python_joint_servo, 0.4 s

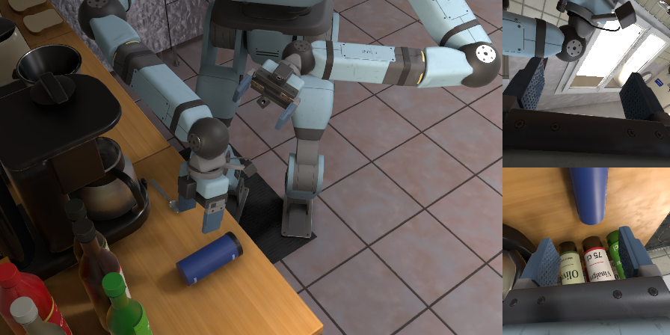R joints 82 5 -91 54 -115 75 -84, 797 -23 148, 35 -9 -93, 64 75 17, 72. L joints 64 37 -81 121 -17 -62 100, 600 67 274, 94 -35 -4, 33 90 -29, 94. Torso joints 403. Camera 1431 190 1055, -65 -11 -76, -17 99 0
right.servo_j([1.439, 0.081, -1.597, 0.949, -1.999, 1.316, -1.471])
right.gripper.move(0.072)
left.servo_j([1.109, 0.643, -1.413, 2.115, -0.291, -1.074, 1.749])
left.gripper.move(0.094)
torso.move(0.403)

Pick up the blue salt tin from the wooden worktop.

right.servo_j([1.379, 0.012, -1.621, 0.775, -2.053, 1.210, -1.444])
left.servo_j([1.041, 0.573, -1.404, 2.039, -0.578, -1.045, 1.849])
